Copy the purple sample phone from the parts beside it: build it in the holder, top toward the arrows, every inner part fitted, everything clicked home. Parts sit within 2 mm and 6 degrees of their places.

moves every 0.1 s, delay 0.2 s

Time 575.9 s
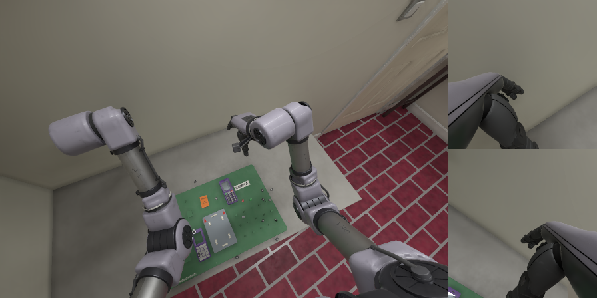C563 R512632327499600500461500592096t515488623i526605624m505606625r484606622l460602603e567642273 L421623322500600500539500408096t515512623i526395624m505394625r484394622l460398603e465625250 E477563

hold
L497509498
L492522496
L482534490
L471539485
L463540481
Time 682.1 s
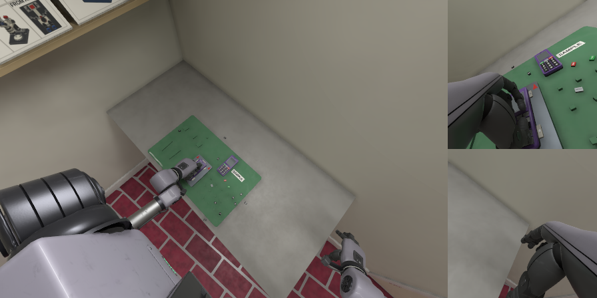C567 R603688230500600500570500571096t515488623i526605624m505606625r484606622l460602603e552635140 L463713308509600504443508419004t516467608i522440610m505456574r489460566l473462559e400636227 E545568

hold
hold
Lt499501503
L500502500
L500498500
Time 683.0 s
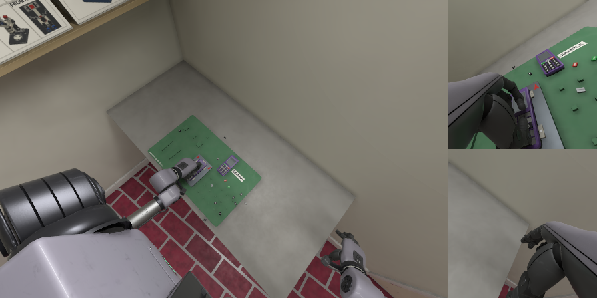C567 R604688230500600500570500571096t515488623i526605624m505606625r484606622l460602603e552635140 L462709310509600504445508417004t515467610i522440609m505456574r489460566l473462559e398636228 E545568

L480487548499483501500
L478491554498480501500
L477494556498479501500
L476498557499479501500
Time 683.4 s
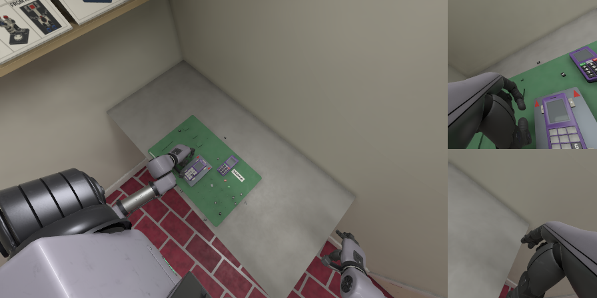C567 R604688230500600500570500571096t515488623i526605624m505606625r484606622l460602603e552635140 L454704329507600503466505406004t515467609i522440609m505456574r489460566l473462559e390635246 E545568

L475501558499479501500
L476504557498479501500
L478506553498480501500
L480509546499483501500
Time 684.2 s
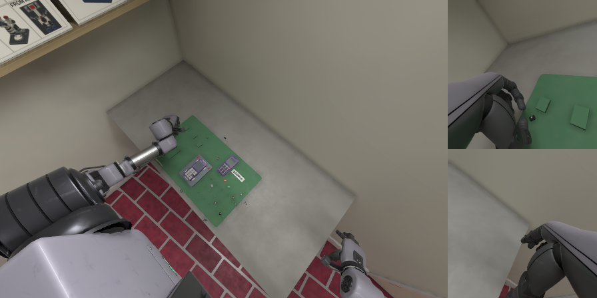C567 R604688230500600500570500571096t515488623i526605624m505606625r484606622l460602603e552635140 L436708369505600500516500401004t515467609i522440609m505456574r489460566l473462559e396637277 E545568

L500506500
hold
hold
L500500500
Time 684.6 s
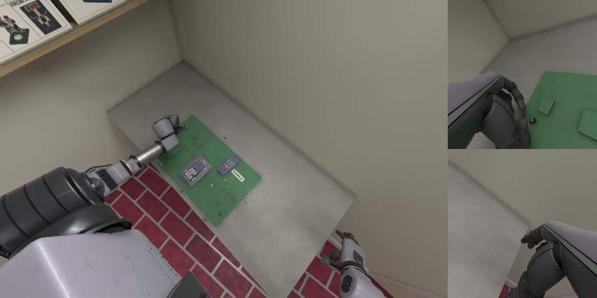C567 R604688230500600500570500571096t515488623i526605624m505606625r484606622l460602603e552635140 L436712370505600501518500402004t515467609i522440609m505456574r489460566l473462559e399638277 E545568

hold
L500505500
L500513499
L501517499
L500515500
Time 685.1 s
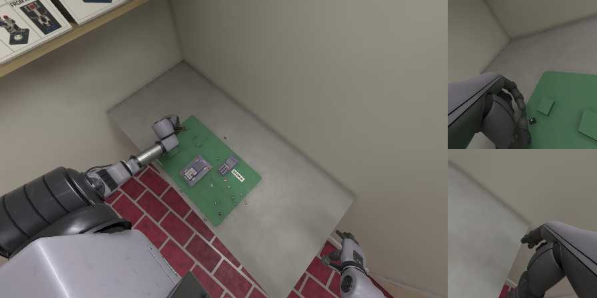C567 R604688230500600500570500571096t515488623i526605624m505606625r484606622l460602603e552635140 L436713370505600501518500402004t515467609i522440609m505456574r489460566l473462559e401639277 E545568

L500509500
L500504500
hold
L500500500
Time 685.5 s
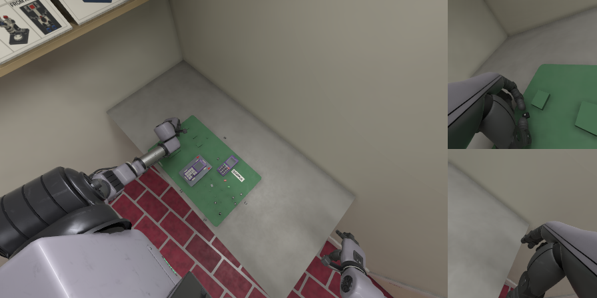C567 R604688230500600500570500571096t515488623i526605624m505606625r484606622l460602603e552635140 L436719370505600501518500402004t515467609i522440609m505456574r489460566l473462559e404641277 E545568

hold
Lt501497500i500503500
Lt500495500i499505500
hold
Lt500496500i500505500
Lt500497500i499505500
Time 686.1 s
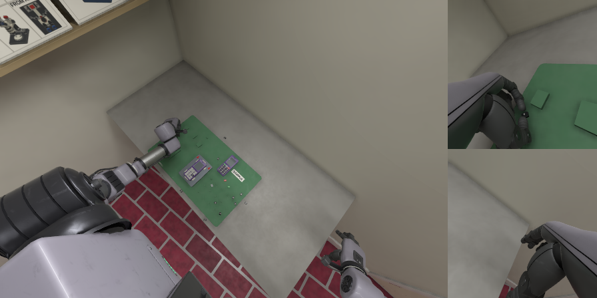C567 R604688230500600500570500571096t515488623i526605624m505606625r484606622l460602603e552635140 L436719370505600501518500402000t515464609i522444609m505456574r489460566l473462559e404641277 E545568

Lt501500499i500501499
Lt501497497i500503497m500500498r500500498l500500498
Lm500500497r500500497
L500498500t501495498i500505498m500500497l500500497
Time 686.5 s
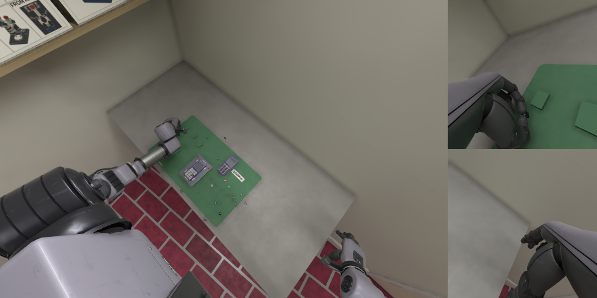C567 R604688230500600500570500571096t515488623i526605624m505606625r484606622l460602603e552635140 L436718370505600501518500402000t515463609i522445610m505456574r489460566l473462559e404641277 E545568

L500493500m500500497r500500497
L501486498500501500500m500500497r500500497l500500498
L502478493500503500500m500500497l500500498
L504473481500507500500m500500497r500500497l500500498
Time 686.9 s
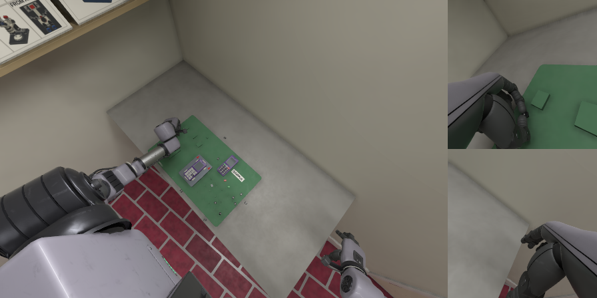C567 R604688230500600500570500571096t515488623i526605624m505606625r484606622l460602603e552635140 L436717370505600501518500402000t515463608i522445610m505456570r489460562l473462556e401640277 E545568

L508473465499512500500
L511479452499517500500m500500497r500499498l500499498
L513484445500520500500
L514490443500521500500
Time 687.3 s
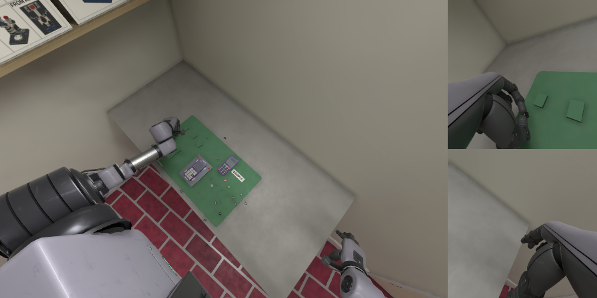C567 R604688230500600500570500571096t515488623i526605624m505606625r484606622l460602603e552635140 L438706359505600500505500400000t515463609i522445610m505456567r489460559l473462554e388633269 E545568

L515495441499522500500m500499499r500499499l500499499
L515500441499522499500
L514503441499522499500
L514506443499521499500
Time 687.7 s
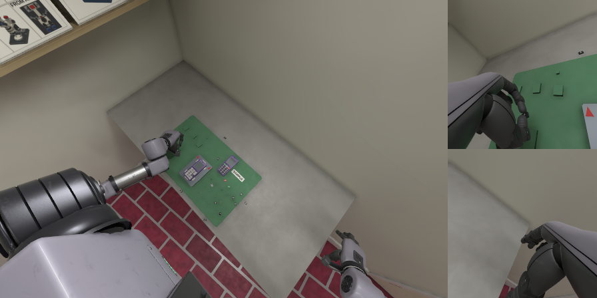C567 R604688230500600500570501571096t515488623i526605624m505606625r484606622l460602603e552635140 L444702335504600499474500403000t515463609i522445610m505456564r488459558l473461552e381629253 E545568

L512509451499518499500
L510513462499515500500
L507517473500511500500
L504517485500506499500
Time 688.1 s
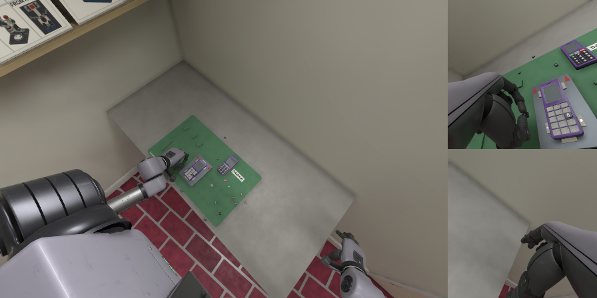C567 R604688230500600500570500571096t515488623i526605624m505606625r484606622l460602603e552635140 L450704313504600498448500415000t515463609i522445610m505455564r488458558l472461552e385629235 E545568

L501515494
L500509499
L500504500499500500500
hold
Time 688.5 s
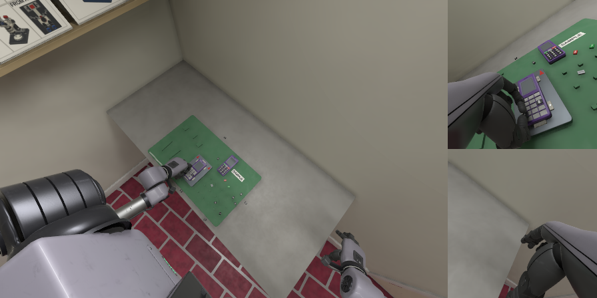C567 R604688230500600500570500571096t515488623i526605624m505606625r484606622l460602603e552635140 L451711307504600497442500419000t515463609i522445610m505455564r488458558l472461552e388630231 E545568

hold
hold
L500501500500498500500
L500503500500497500500
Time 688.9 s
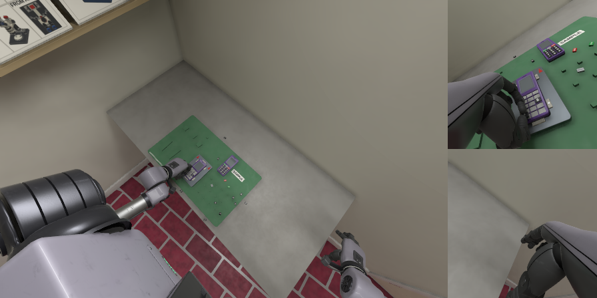C567 R604688230500600500570500571096t515488623i526605624m505606625r484606622l460602603e552635140 L451712307504600497442500419000t515463609i522445610m505455564r488458558l472461552e388631232 E545568

L500504500
L500504500t500496498r500499500
hold
L500501500
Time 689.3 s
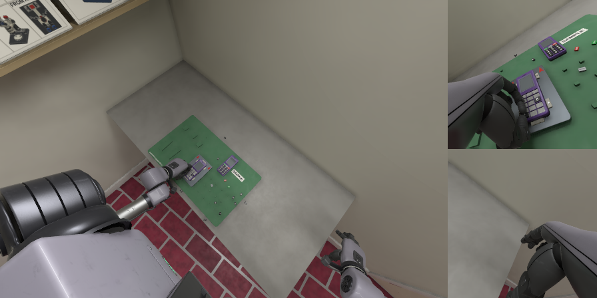C567 R604688230500600500570500571096t515488623i526605624m505606625r484606622l460602603e552635140 L451713307504600497444500417000t515463609i522446610m505455564r488458557l472461552e389631231 E545568

hold
hold
Lt501497499i500504498
Lt500499500i500501499
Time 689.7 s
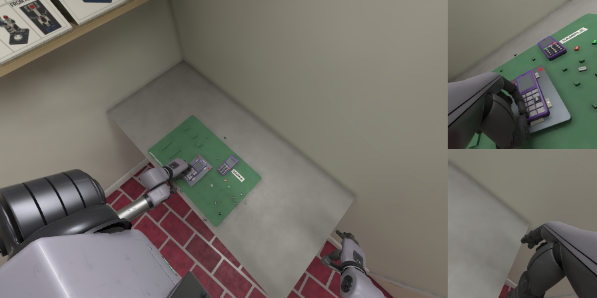C567 R604688230500600500570500571096t515488623i526605624m505606625r484606622l460602603e552635140 L451713307504600497444500417000t515463608i522446610m505455564r488457557l472461552e390631231 E545568

Lt500501500i500499500
hold
Lt500502500i500498500
Lt500504500i500496500m500501503r500501503l500501502
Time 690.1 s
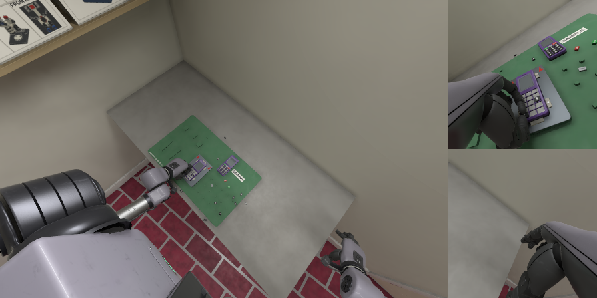C567 R604688230500600500570500571096t515488623i526605624m505606625r484606622l460602603e552635140 L451713307504600497444500417000t515464609i522445610m505455564r488457557l472461552e390631231 E545568

Lt500503500i500496500m500500506r500501505l500501504
Lm500501507r500502506l500502505
Lm500500506r500501505l500501505
Lm500500504
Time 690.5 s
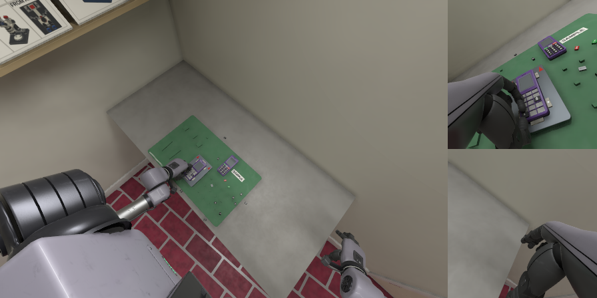C567 R604688230500600500570500571096t515488623i526605624m505606625r484606622l460602603e552635140 L451713307504600497444500417004t515467609i522441610m505456570r489459562l473462556e390631231 E545568

Lr500501502l500500502
L500496500m500500502
L501493501501499500500
L505494504504499497500
